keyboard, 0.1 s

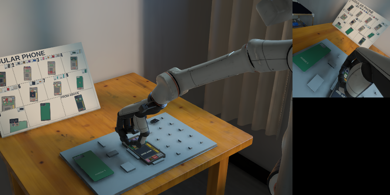R -53 715 1042, -7 99 -11, -76 2 66, 0, tips 24 56 155, 27 76 157, 9 64 89, -15 60 80, -31 59 72. Camera 1511, 0 45 89, 100 0 0

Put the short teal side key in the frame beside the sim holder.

> a1 w2 q4
